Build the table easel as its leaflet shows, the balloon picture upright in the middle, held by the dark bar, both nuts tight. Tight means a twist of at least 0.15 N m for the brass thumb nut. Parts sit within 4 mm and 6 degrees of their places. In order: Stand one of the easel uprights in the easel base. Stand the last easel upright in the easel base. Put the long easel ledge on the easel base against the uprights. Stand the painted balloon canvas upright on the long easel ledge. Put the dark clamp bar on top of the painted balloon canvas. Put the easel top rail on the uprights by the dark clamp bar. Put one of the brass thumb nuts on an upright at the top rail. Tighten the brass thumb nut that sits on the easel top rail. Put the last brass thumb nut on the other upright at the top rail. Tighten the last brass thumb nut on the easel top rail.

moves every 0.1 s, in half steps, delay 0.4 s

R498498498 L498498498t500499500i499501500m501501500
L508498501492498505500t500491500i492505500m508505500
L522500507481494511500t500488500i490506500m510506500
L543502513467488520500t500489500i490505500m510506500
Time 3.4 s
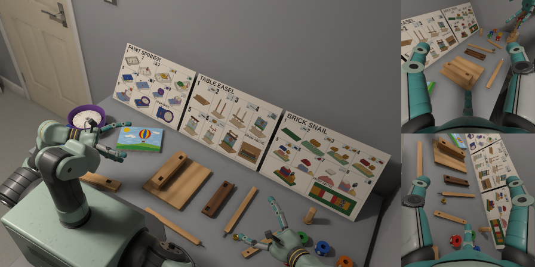C545 R566722379466541585588481544142t500418647i571541647m429541647e560665272 L449717450597526504515456411142t500582647i571459647m429459647e356757424

L559504518458484527500t500492500i490505500m510505500
L569506519450480531500t500494500i490505500m510505500
L573508517448476533500t500495500i490506500m510505500e585446597
L569510509448472535500t500495500i491506500m509506500e592448586
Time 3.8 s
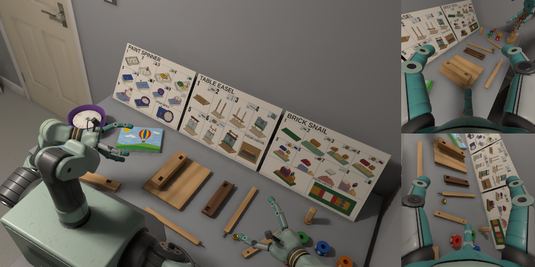C545 R566722379466541585588481544142t500418647i571541647m429541647e560665272 L453718451595531504520449416125t500571647i561465647m439465647e358755430

L566514500450470535500t500493500i490506500m510506500
L559516490452468535500t500492500i490506500m510506500
R496496498 L555522482454466535500t500491500i490506500m510506500
L550524475456462535500t500492500i490506500m510506500
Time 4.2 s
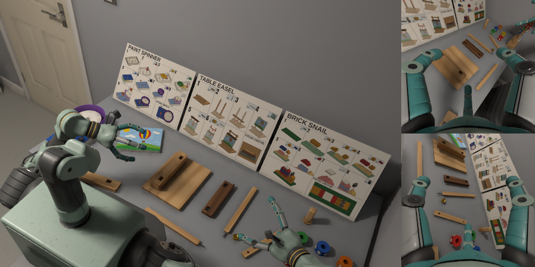C545 R566722379466541585588481544142t500418647i571541647m429541647e560665272 L465720454587549503540433437104t500564647i550471647m450471647e371746446

L546528467458460535500t500492500i490506500m510506500e571446545
L544530461460458535500t500492500i491505500m509505500e565438544
L541532459462456535500t500489500i495503500m505503500e563432540
L541534459464454534500t500488500i496502500m504502500e570434533
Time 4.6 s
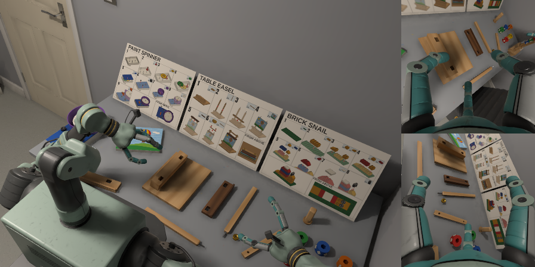C545 R566722379466541585588481544142t500418647i571541647m429541647e560664272 L474724452574567503564431467079t500554647i539478647m461478647e386738456

L541534457466452534500t500488500e576438527
L539536455468452534500t500491498i487507496m513508496e581440519
L537536449470450534500t500496500i499500500m501500500e585444512
L532540442474448536500t500499500i502499500m498499500e590450504
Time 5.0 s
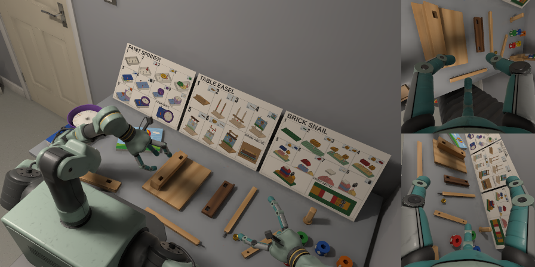C545 R566722379466541585588481544142t500418647i571541647m429541647e560664272 L482730445559581503581441500059t500542647i531482647m469482647e397727462

L530544434476446536500e592456498
L525550424480446535500e596460490
L518552415482446535500e595464484
L514556405486444535500e599470475
